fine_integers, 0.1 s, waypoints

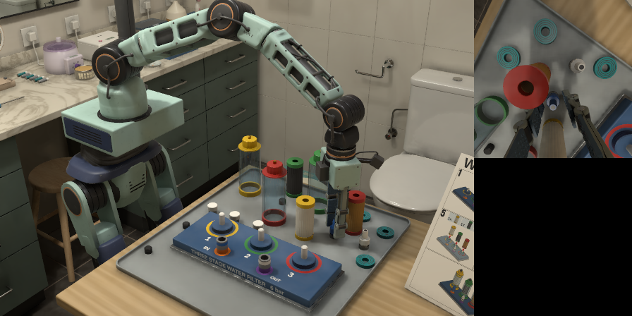R 673 50 42, 0 0 -100, 76 -65 0, 39. Base. Camera 1167 -946 794, -55 70 -47, 79 61 -2
67283,4988,4235,-28508,-13145,-20,3910,0,0,0

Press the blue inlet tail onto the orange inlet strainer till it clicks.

67269,4967,4313,-28504,-13121,-22,2011,0,1,0
